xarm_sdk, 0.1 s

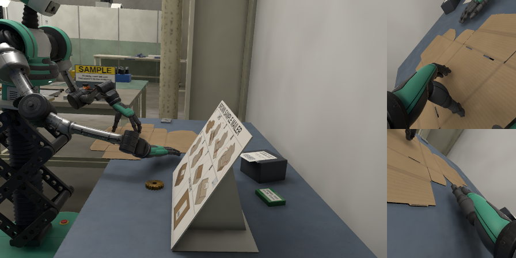R 601 -301 771, 20 26 -94, 56 76 33, 29, tips 56 104 74, 27 143 97, 4 153 102, -18 145 97, -40 122 86. L 432 6 827, 0 1 -100, -96 27 0, 96, tips 15 12 123, 21 -106 124, 4 -106 125, -13 -107 122, -28 -104 102. Base. Camera 660 -1420 1232, 6 96 -26, 100 -5 6
right.set_servo_cartesian([601.5, -301.1, 770.6, 160.6, 0.4, 143.5])
right.set_gripper_position(259)
right.move_thumb(55.7, 103.9, 74.4)
right.move_index(26.9, 143.2, 97.3)
right.move_middle(4.0, 153.3, 102.0)
right.move_ring(-18.0, 144.6, 97.3)
right.move_little(-39.9, 122.4, 85.6)
left.set_servo_cartesian([431.5, 5.5, 827.1, 179.9, 0.6, -105.9])
left.set_gripper_position(850)
left.move_thumb(15.0, 12.3, 122.9)
left.move_index(21.0, -106.1, 123.8)
left.move_middle(3.9, -105.9, 125.4)
left.move_ring(-12.6, -106.8, 121.7)
left.move_little(-28.2, -104.1, 102.4)
base.move(0.0, 0.0, 0.0)

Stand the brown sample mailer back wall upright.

right.set_servo_cartesian([604.8, -296.8, 763.5, 160.4, 0.5, 144.2])
right.move_thumb(55.8, 104.2, 74.6)
right.move_index(27.0, 143.3, 97.1)
right.move_ring(-17.6, 144.4, 97.5)
left.set_servo_cartesian([430.8, 5.3, 818.1, 180.0, 0.5, -105.9])
left.move_thumb(14.8, 12.1, 122.9)
left.move_index(20.9, -106.1, 123.8)
left.move_middle(3.9, -105.9, 125.1)
left.move_ring(-12.6, -106.2, 121.7)
left.move_little(-28.3, -104.1, 102.4)
base.move(-0.2, 0.0, 0.0)
